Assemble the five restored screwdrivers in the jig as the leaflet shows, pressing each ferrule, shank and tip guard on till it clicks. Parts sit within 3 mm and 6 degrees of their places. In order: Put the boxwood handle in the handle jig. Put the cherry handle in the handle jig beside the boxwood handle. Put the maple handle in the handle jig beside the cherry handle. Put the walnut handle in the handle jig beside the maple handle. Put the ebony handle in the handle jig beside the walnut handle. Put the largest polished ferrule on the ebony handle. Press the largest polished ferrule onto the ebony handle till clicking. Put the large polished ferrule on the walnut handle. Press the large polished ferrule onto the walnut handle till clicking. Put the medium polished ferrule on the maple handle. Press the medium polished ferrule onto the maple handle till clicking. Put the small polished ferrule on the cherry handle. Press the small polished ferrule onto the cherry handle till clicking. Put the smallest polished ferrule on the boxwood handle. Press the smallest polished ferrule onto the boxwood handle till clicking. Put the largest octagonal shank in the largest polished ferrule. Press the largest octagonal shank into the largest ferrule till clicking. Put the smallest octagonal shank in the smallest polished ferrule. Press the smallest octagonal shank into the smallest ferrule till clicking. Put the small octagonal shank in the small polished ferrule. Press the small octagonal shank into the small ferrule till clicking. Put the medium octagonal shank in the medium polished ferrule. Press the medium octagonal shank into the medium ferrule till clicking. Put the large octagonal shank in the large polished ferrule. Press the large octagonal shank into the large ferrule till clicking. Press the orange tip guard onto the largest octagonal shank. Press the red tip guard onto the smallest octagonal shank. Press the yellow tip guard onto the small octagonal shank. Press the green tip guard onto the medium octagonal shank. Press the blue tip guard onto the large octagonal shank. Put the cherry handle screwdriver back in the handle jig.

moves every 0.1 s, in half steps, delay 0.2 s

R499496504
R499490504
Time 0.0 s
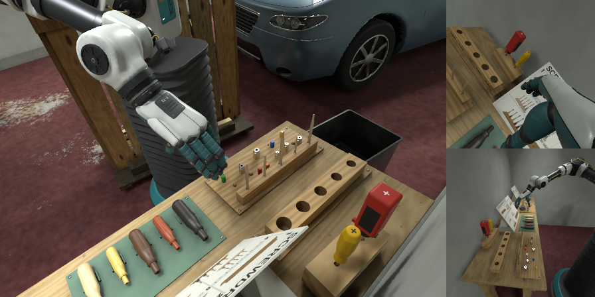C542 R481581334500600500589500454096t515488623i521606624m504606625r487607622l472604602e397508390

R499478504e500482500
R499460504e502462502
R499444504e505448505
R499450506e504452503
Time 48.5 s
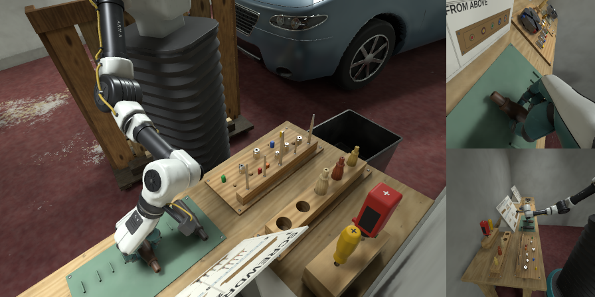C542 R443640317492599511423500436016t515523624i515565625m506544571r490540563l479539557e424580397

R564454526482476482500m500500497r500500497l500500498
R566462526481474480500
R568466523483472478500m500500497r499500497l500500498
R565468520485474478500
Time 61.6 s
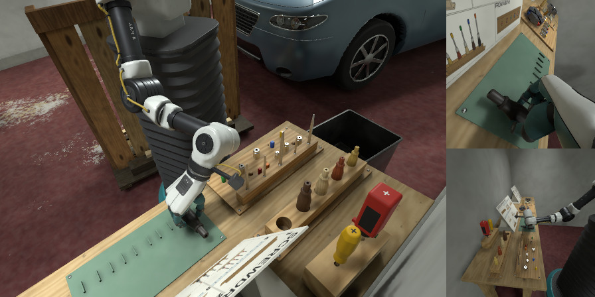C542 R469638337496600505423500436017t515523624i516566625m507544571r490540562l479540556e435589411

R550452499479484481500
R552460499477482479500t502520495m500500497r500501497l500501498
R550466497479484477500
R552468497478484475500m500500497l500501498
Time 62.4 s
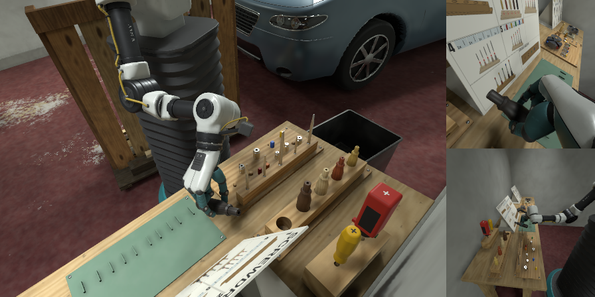C542 R489623334527594479439500421017t515523624i516566625m507544564r490541557l478541552e432592416

R550476495482482472500r499501499
R550478495482482472500
R550480493484484472500
R552482493486484472500
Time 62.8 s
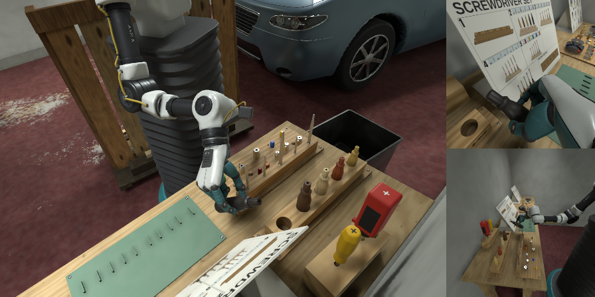C542 R501617332547584472449500414018t515523624i516566625m507545563r490542556l478542551e430593418

R552482493486482472500
R552484493486482472500
R549486491488484469500
R553486491488482469500
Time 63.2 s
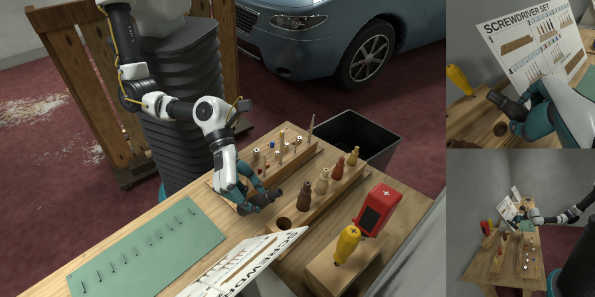C542 R513614331566569471460500408018t515523624i516566625m507545563r490542556l478542550e430593419

R553488491490482469500
R553492489490484471500
R543494490493488475500
R531494494495490480500
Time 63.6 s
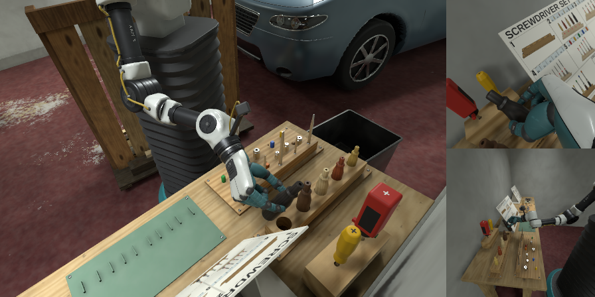C542 R525611329583551476472500404018t515523624i516566625m507545563r490542556l478542550e432593418

R516496498
R504496501
hold
hold
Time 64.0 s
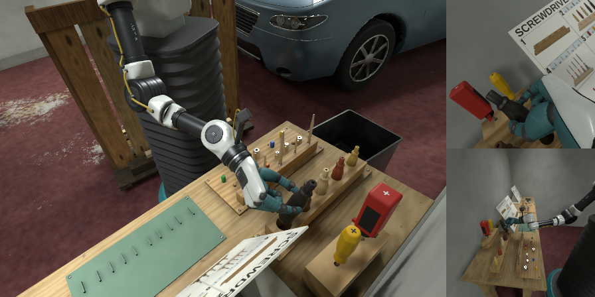C542 R531611327589541480478500403018t515523624i516566625m507545563r490542556l478542550e436592416

hold
R500516502
R500534502
R501534504
R501520504
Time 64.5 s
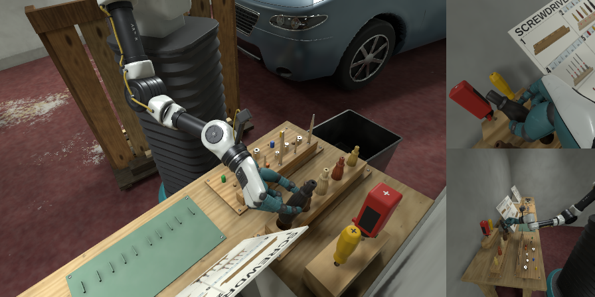C542 R531612327589541479478500403018t515523624i516566625m507545563r490542556l478542550e436592416

R501512504
R498508502t503520495i502482495r500501500
R492502503
R488498504
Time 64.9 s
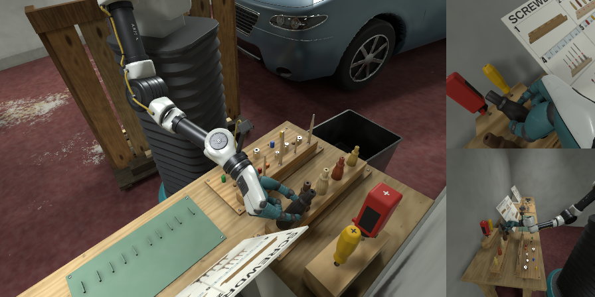C542 R531619327589541479478500403018t515523624i516566625m507545563r490542556l478542550e437592416

R490496503
hold
hold
hold
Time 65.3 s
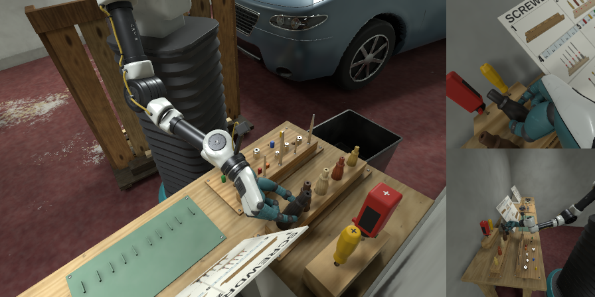C542 R529619328589541480478500403018t515523624i515567626m507545563r490543556l478542550e435592416

R491494505
R481492507
R477496507
R481504507500500502500
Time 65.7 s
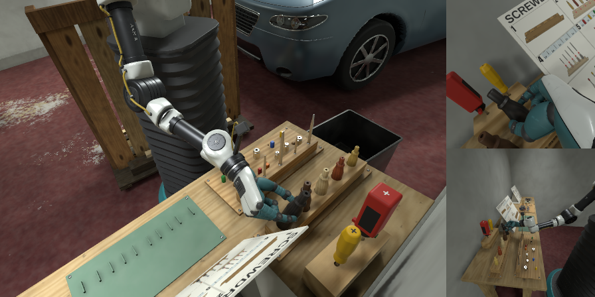C542 R529619328589541480478500403018t515523624i515567626m507545563r490543556l478542550e435592416

R489516506503500510500
R498522502504500516500
R503522504504500518500
R502520502502500516500
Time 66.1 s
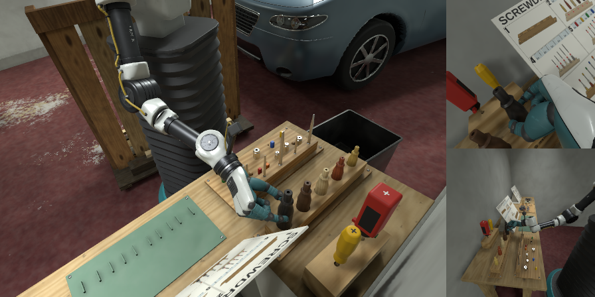C542 R525621328588543480478500403017t516523624i515567626m507545563r490543556l478542550e431592417

R501512504501500510500
hold
hold
R498498502t501519495i503480494
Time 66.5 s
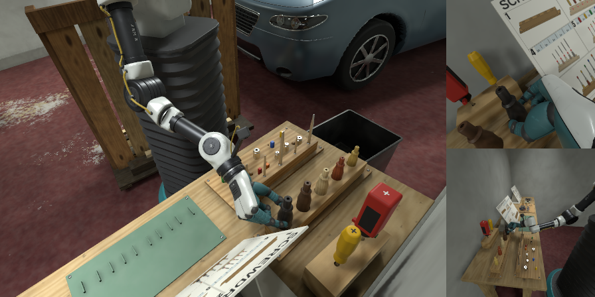C542 R525626328583552481478500402018t516523624i515567626m507545563r490543556l478542550e435593418

hold
Rt500510498i501490497
Rt500501500i500501500
R500496502t500498500i500502500
Rt500496500i500504500
Rt499490500i500511500m500499503r500499502l500499501
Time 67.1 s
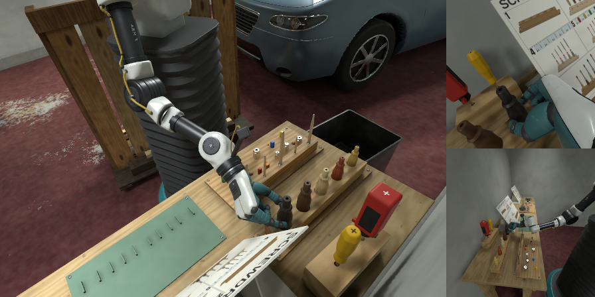C542 R525626329583553481478500403019t516522624i515569626m507545563r490543556l478542550e435593418

Rt499489500i500512500m500499507r500500504l501498505
Rt499495500i500507500m500498507r500499503l500499504
Rm499500506r500498506l501498504
Rt500502500m499500504l501499504
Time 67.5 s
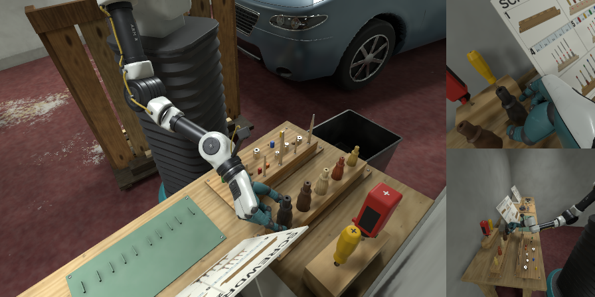C542 R525626329583553481478500403034t515512624i515580626m507544568r490542559l478540554e435593418

Rm500500503r500499505l501499504
R500488502m500500502r500500502l500500502
R498474502r500500502l500500502
R491462505l500500501
